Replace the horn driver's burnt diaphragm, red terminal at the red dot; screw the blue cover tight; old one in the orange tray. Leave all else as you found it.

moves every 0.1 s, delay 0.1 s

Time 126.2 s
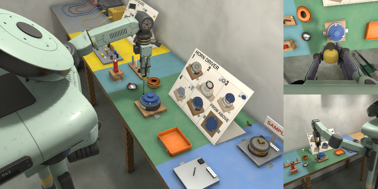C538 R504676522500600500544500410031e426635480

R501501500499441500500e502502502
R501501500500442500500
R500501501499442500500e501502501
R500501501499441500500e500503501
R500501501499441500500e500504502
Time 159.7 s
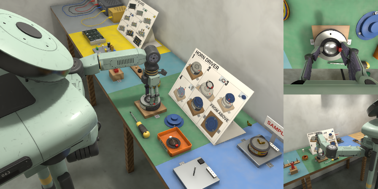C538 R513714517500600500545500411062e427658489

R501504499
R500503499
R500503498
R499503498
R498503498
hold
R498503498
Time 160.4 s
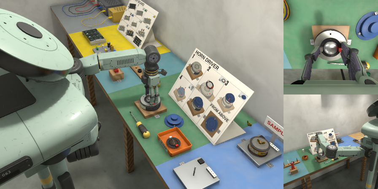C538 R513714516500600500545500411062e427658489

R497504499
R496503499
R497503500
R497504501
hold
R497503502
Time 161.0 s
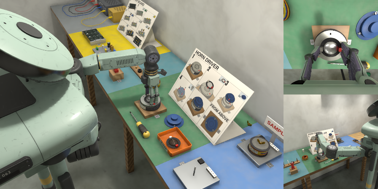C538 R513714516501600500545500411062e427658489

R498504503
hold
R500503503
hold
R501503503
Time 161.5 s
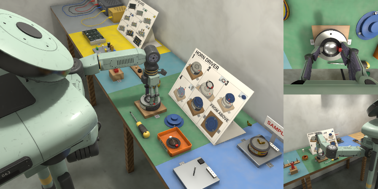C538 R513714517500600499545500411062e427659489

R502503502
hold
R503503501
R503504500
R503503499
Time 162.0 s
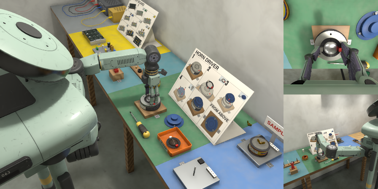C538 R513714517499600499545500411062e428658489

R503503498
hold
R502503499
R501503500500500499500
hold
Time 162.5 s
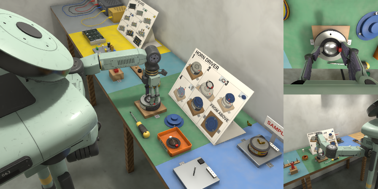C538 R513714517499600500546501411062e428658489

R501503500
hold
R500503499
R500503497
hold
R500503497499500500500
R499504498
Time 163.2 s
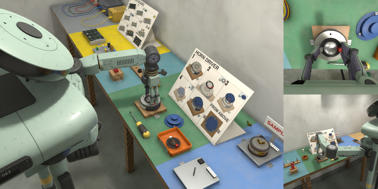C538 R513714516500600501546501411062e427658489

R499503500
hold
R500504500
hold
R499503499
R498503498
R497504498
R496503498
hold
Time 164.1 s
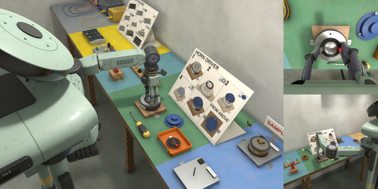C538 R513714516501600501546501411062e426658489

R495503498
R496504499
R497503500499501501500
hold
R498504500
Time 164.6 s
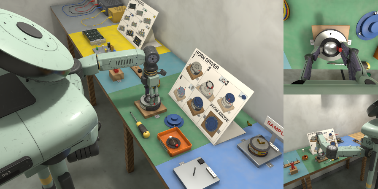C538 R513714516501600501545500411062e426658489

R499504500499499501500
hold
R499504500499498501500
hold
R500503501500500501500
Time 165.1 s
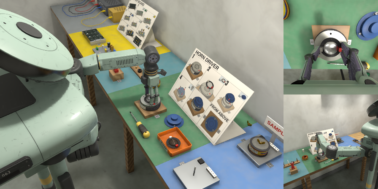C538 R513714516500600500546500411062e426658489

R500503501500501500500
R501503501500501500500
hold
R500503501
R500503502
hold
R500504503
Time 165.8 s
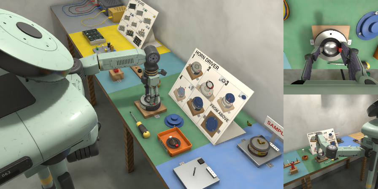C538 R513714517500600500545500411062e427658489

R501504503
R501503504
hold
R502503505
R502503506
R502503504500500500500
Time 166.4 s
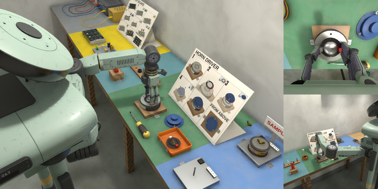C538 R513714517500600499545500411062e427659489

R501503502
R500503501500500500500
R499502499
R499501498500499500500
R499500498
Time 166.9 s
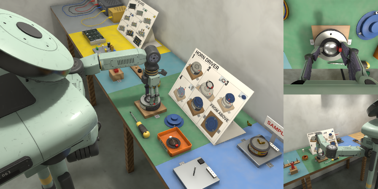C538 R513714517499600499545500411062e427658489

hold
R499501499
R499502499
R499503499500501500500
R500503499
hold
R501503499499500501500
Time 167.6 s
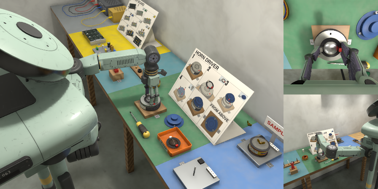C538 R513714517500600500545500411062e427658489

R502504499
R502503499
R503503499
R504503498
hold
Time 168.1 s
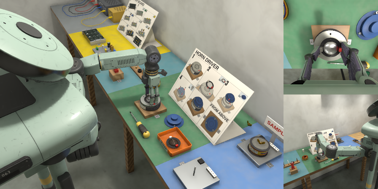C538 R513714516499600499545500411062e428658489

R505503497
R506503496
R501500500500500500500
hold
hold
hold
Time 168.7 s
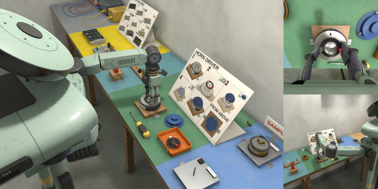C538 R513714517498600499546500411062e428658489

hold
R500500500500500500500
hold
hold
hold
hold
R500500500500500500514
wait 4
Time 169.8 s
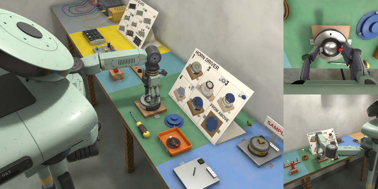C538 R513714517498600499546500411076e428658489

hold
R500498500
R500495500
R501488500500500499500
R501480500
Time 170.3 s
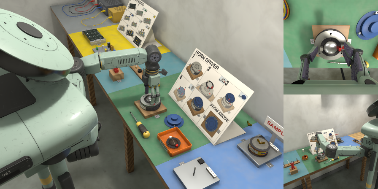C538 R513713517498600499546500411076e428657489

R504476496500499499500
R511477490501497499500
R520482482500491499480
R529488475500483500500
R536495469500475500500
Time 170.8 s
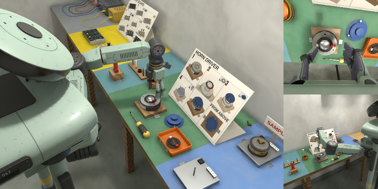C538 R519702511500600500554500416075e431652489

R540499465500467500500
R539504466500465500500
R533510471500468500500
R525518478500475499500
R517525485500484499500
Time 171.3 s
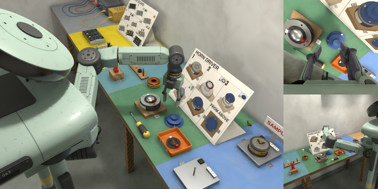C538 R539704494499600500591501459056e448646489

R509527492500492499500
R504521497
R501512499
R500505500500500500500
hold
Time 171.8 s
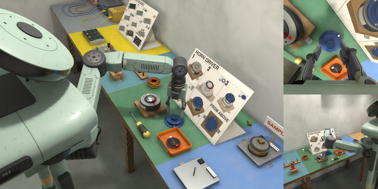C538 R543714491500600500595500469056e452649490

R499500500
hold
R500500500
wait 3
R500502500
R500506500
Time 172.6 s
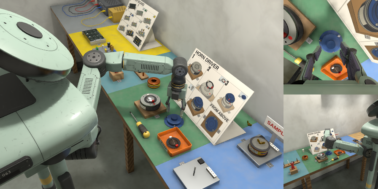C538 R542715491500600500595500469056e452649490

R500511500
R501515500
R501517500
R501517500
R500512500
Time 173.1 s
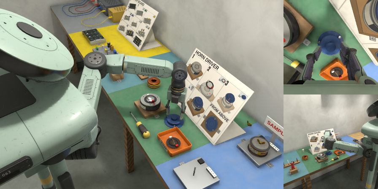C538 R543721491500600500595500469056e452652491

R500508500
hold
hold
R500500500500500500471
hold
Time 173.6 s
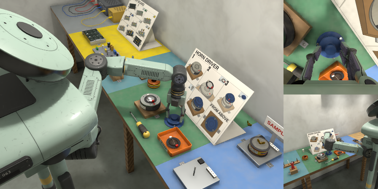C538 R543725491500600500595500469056e453654491

hold
hold
hold
hold
hold
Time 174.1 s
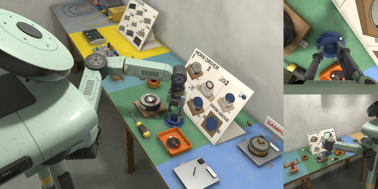C538 R543725491500600500595500469033e453654491

hold
hold
R500500500500500500490
hold
hold
hold
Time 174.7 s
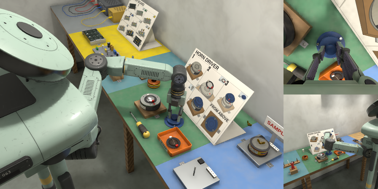C538 R543725491500600500595500469032e453654491

hold
R500499500
R500497500
R500495500
R499491501
R496484503
R492475507
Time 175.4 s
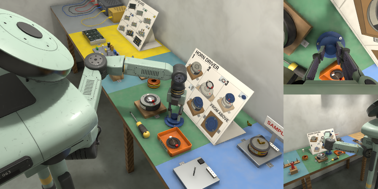C538 R543723491500600500595500469032e452653491

R486467512
R480463517
R474468523e476491496
R468475528
R464486531
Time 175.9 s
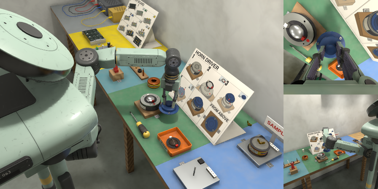C538 R534706499501600500595500469032e443646489

R463494532500499500500
R466501529
R472504524
R482505516500500501500
R490505509
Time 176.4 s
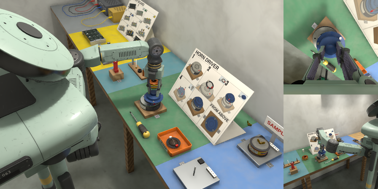C538 R516703514501600500595499470032e429647487

R497503503
hold
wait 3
R500500500
R499501500
R499504501
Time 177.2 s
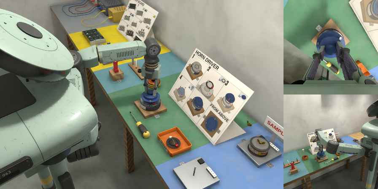C538 R513705517500600500595500470032e428648487

R500505501
R501506500
R500506500
R500506500
R500505500
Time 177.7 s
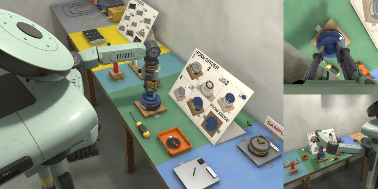C538 R513708517500600500595500470032e428649487

R500504500
R500503500
R500502500
R500502500
hold
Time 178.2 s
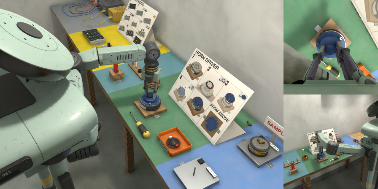C538 R513710517500600500595500470032e427650487

hold
hold
R500500500
hold
hold
hold
R500500500500500500518
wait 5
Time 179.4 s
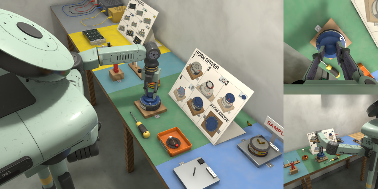C538 R513710517500600500595500470035e427650487

hold
hold
R500499500
R500497500
R499493496500498500500
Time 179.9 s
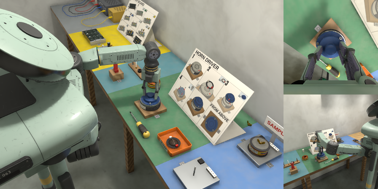C538 R513709517500600500595500470050e427650487

R498488488500495500500
R496487477500490500500
R493489463500484500500
R491494452500479500500e481497493
R489497444500475500500e481501494
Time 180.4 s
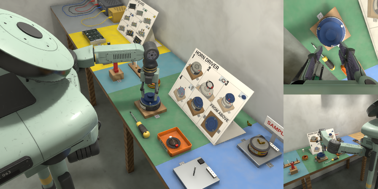C538 R511704504500600501599500489050e423645484

R489504443499474500500e482496492
R490512447499474500500e487505497
R491520453499476500500e492512501
R493527464498479500500e495509501
R496528477498485500500e499506501
